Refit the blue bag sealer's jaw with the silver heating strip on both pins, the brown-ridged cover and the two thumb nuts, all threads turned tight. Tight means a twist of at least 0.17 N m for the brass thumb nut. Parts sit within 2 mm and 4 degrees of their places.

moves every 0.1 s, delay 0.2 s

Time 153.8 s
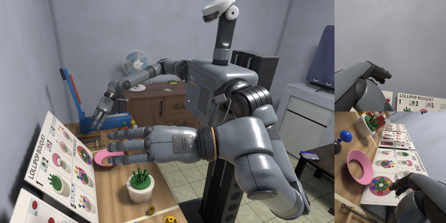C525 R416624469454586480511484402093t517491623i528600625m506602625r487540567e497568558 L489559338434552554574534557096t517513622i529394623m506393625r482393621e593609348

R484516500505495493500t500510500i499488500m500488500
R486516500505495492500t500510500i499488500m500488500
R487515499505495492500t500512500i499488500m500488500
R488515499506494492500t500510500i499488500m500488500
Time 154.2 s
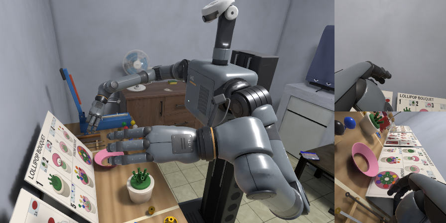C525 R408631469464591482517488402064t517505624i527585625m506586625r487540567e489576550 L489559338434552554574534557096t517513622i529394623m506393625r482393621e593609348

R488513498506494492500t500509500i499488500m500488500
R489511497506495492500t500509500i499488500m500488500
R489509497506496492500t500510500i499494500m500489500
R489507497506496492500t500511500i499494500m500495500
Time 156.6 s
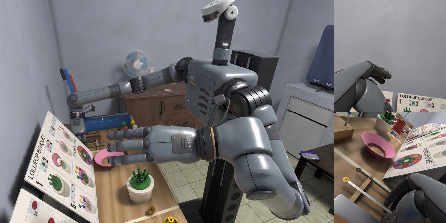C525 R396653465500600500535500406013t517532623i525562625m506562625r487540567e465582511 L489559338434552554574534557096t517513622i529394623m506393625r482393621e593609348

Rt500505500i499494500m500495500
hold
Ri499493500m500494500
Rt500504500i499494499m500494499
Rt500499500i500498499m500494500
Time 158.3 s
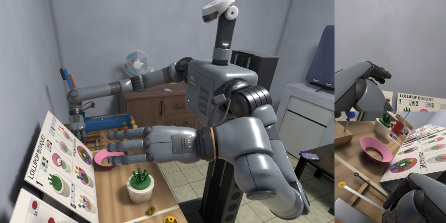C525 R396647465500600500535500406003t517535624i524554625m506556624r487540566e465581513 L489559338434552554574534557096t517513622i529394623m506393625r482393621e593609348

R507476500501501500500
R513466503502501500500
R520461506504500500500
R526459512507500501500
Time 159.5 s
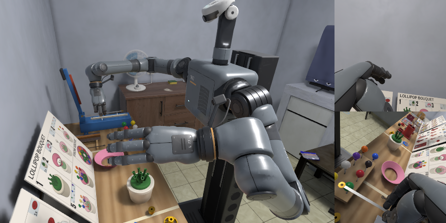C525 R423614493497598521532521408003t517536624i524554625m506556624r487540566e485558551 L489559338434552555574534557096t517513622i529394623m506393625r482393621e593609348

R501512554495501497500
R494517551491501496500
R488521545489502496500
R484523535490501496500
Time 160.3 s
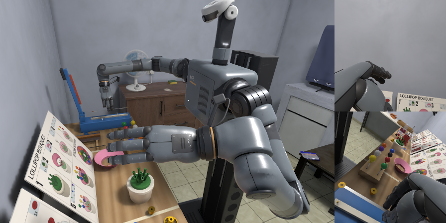C525 R418628524505600501530500405003t517536624i524554625m506556624r487540566e489561554 L488559338434552554574534557096t517513622i529394623m506393625r482393621e593609348

Re499500499
R500500500
hold
R500500500
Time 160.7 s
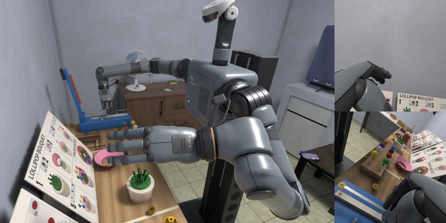C525 R417631525505600501530500405003t517536624i524554625m506556624r487540566e488562553 L489559338434552554574534557096t517513622i529394623m506393625r482393621e593609348

R499505500500501501500
R498511500
R498512500501500501500
R499509500
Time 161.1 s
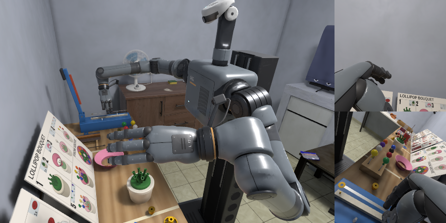C525 R416633525504600502530500404003t517536624i524554625m506556624r487540566e488563553 L489559338434552554574534557096t517513622i529394623m506393625r482393621e593609348

R499505500500500501500
hold
hold
hold
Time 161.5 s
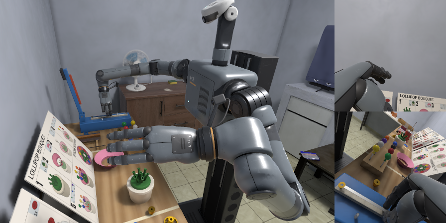C525 R416635525503600502530501405003t517536624i524554625m506556624r487540566e488565552 L489559338434552554574534557096t517513622i529394623m506393625r482393621e593609348

hold
R500501500
R501502500
R501502500500499500500
R500502500
R500502500
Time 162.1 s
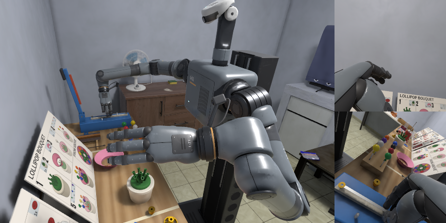C525 R416636525503600502530501405003t517536624i524554625m506556624r487540566e488565552 L489559338434552555574534557096t517513622i529394623m506393625r482393621e593609348

R500502500
hold
R500501500
hold
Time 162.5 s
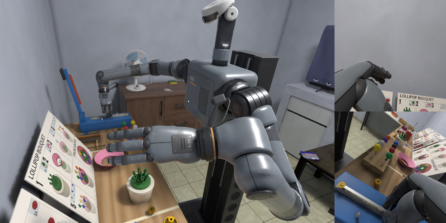C525 R416637525503600502531501405003t517536624i524554625m506556624r487540566e487565552 L489559338434552554574534557096t517513622i529394623m506393625r482393621e593609348

hold
Ri500499500r500500499
Rt500501500i500499500
Rt500499500i500501500m500501500r500500501
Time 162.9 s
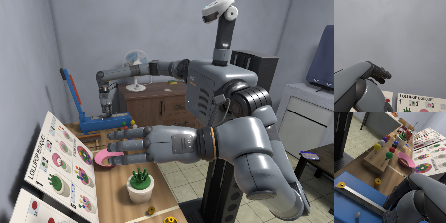C525 R416637525503600502531501405003t517536624i524554625m506556624r487540566e487565552 L489559338434552554574534557096t517513622i529394623m506393625r482393621e593609348

Rt500498500m500502500r500500501
Rt500498500i500503500m500503500
Rt500497500i500503500m500503500
Rt500495500i501508500m500506500
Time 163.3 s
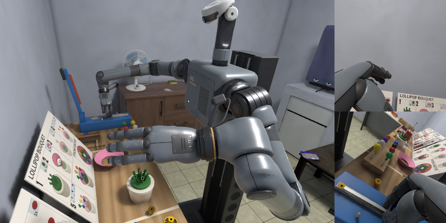C525 R416637525503600502531501405006t516534624i524555625m506558624r487540566e487565552 L489559338434552554574534557096t517513622i529394623m506393625r482393621e593609348

Rt500491500i501512500m500510501
Rt500493500
hold
hold
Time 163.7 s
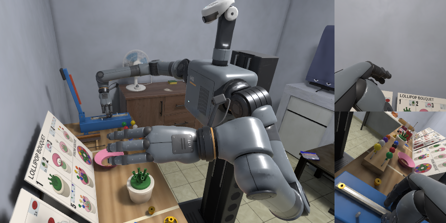C525 R416637525503600502531501405021t516527624i525565625m506566624r487540566e487565552 L489559338434552554574534557096t517513622i529394623m506393625r482393621e593609348

hold
hold
R500499500r500500501
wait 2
R500499500
R500497500
R500493500
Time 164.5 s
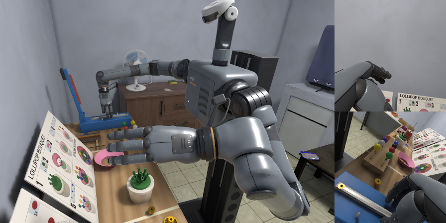C525 R416637525503600502531501405027t516525624i525568625m506569625r487540567e487565552 L489559338434552554574534557096t517513622i529394623m506393625r482393621e593609348

R500490500
R500487499
R496482491501500502500
R492479482502501505500
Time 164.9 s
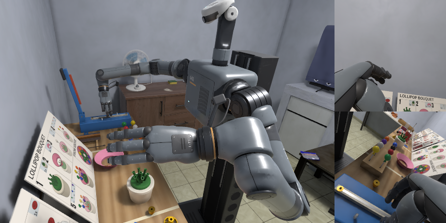C525 R416632524503600502530501405027t516525624i525568625m506569625r487540567e488563553 L489559338434552554574534557096t517513622i529394623m506393625r482393621e593609348

R489482475503507511500
R488486471504513516500
R490491472503519519500
R492494476500525519500
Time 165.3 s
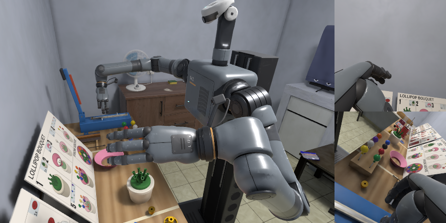C525 R411625515489599508520510403027t516525624i525569625m506569625r487540567e491558555 L488559338434552555574534557096t517513622i529394623m506393625r482393621e593609348

R493497479497527518500
R492498481495527516500
R492499482492527512500
R493500483490526508500
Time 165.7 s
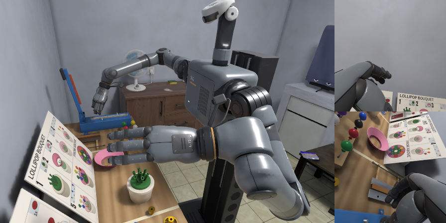C525 R406623506468593516475508403027t516525624i525569625m506569625r487540567e499546559 L489559338434552555574534557096t517513622i529394623m506393625r482393621e593609348

R494501484489524505500e505512504
R494502484489524505500e508537507
R493503486490525505500e511554506
R492503488489527505500e512567500
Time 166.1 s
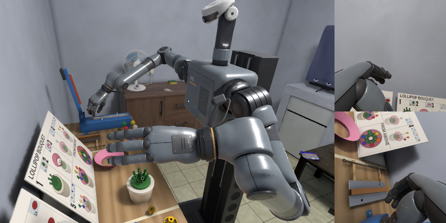C525 R403623499466593514442491419027t516525624i525569625m506569625r487540567e501552561 L489559338434552555574534557096t517513622i529394623m506393625r482393621e593609348

R491503488488529506500e512574491
R492504489488531506500e510573482
R492504488489531506500
R493506488489530506500
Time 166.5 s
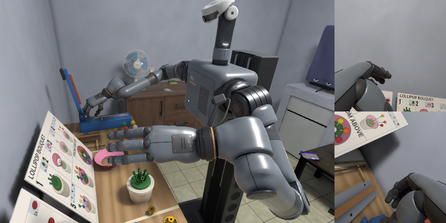C525 R400625494465593513418476448027t516525624i525569625m506569625r487540567e506580558 L489559338434552554574534557096t517513622i529394623m506393625r482393621e593609348

R493507489489530504500
R493508489488530501500
R492507489488529498500
R492508490488529495500e482522461
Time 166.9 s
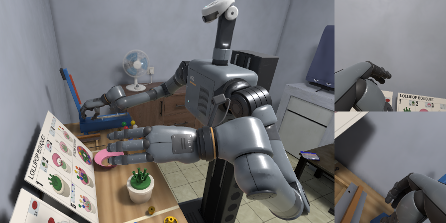C525 R397627490466593513406466493027t516525624i525569625m506569625r487540567e505602543 L489559338434552554574534557096t517513622i529394623m506393625r482393621e593609348

R492509490489530493500e479516460
R492509491490530492500
R492509491491529492500
R493510492492529492500
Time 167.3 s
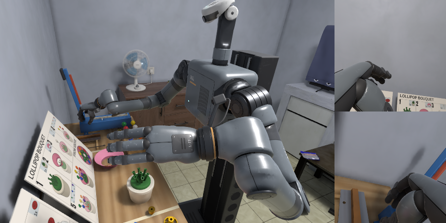C525 R394631486479597509411477539027t516525624i525569625m506569625r487540567e496610526 L489559338434552554574534557096t517513622i529394623m506393625r482393621e593609348

R493511492493530492500
R493512492494529492500
R493512492496527493500
R494511494498525495500
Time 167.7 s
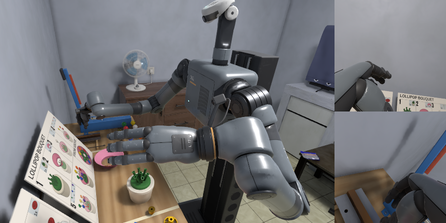C525 R391636482493600503435493575027t516525624i525569625m506569625r487540567e487610507 L489559338434552554574534557096t517513622i529394623m506393625r482393621e593609348

R495510495499521497500
R497510497499515499500
R498509498500510500500
R499506499500505500500
